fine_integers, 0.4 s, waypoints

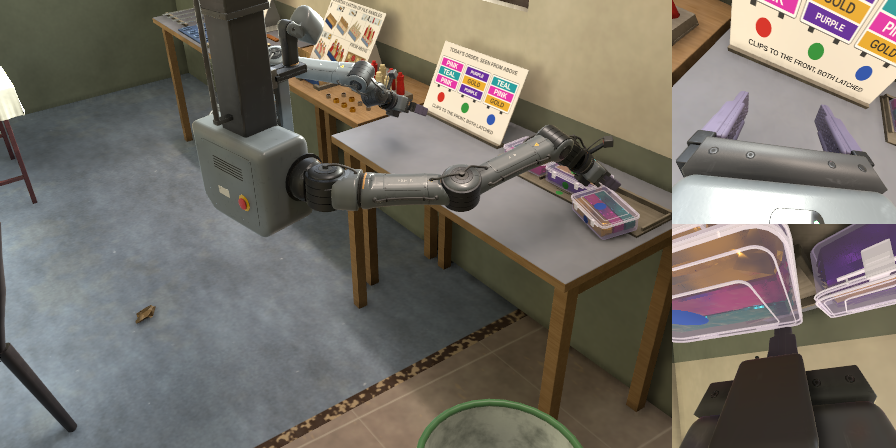R 723 -686 876, 64 -44 -63, 57 82 0, 0. L 704 44 915, 85 -5 -52, 0 -100 9, 90. Base. Camera -933 -1406 1857, 55 64 -54, 73 -68 -6
72254,-68596,87622,6774,21655,-3216,0,70409,4432,91534,26701,726,14921,8973,0,0,0

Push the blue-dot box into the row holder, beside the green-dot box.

71369,-67784,87429,6683,21707,-3168,11,70408,4482,91517,26690,694,14941,8973,-3,-1,6
